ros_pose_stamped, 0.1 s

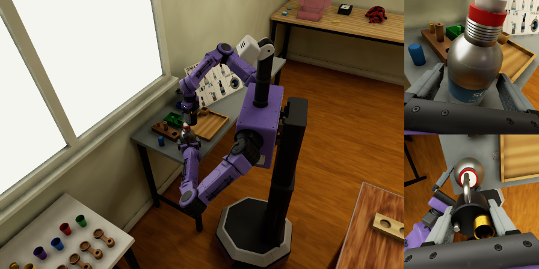R 406 -46 272, 0 1 -100, -26 -96 -1, 58. L 435 -33 108, 41 -84 -36, -90 -44 0, 94. Base. Camera -34 1070 1253, 24 -69 -68, -96 -29 -5
right_pose: {position: {x: 0.4062, y: -0.0455, z: 0.2720}, orientation: {x: -0.991, y: 0.133, z: -0.001, w: 0.004}}
right_gripper: {position: 0.0579}
left_pose: {position: {x: 0.4351, y: -0.0327, z: 0.1075}, orientation: {x: 0.700, y: -0.435, z: 0.481, w: 0.300}}
left_gripper: {position: 0.0940}
base: {forward: 0.0000, left: 0.0000, turn_left: 0.000}

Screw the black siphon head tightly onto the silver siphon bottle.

right_pose: {position: {x: 0.4058, y: -0.0453, z: 0.2725}, orientation: {x: -0.991, y: 0.133, z: -0.001, w: 0.004}}
right_gripper: {position: 0.0479}
left_pose: {position: {x: 0.4445, y: -0.0525, z: 0.0994}, orientation: {x: 0.700, y: -0.434, z: 0.482, w: 0.299}}
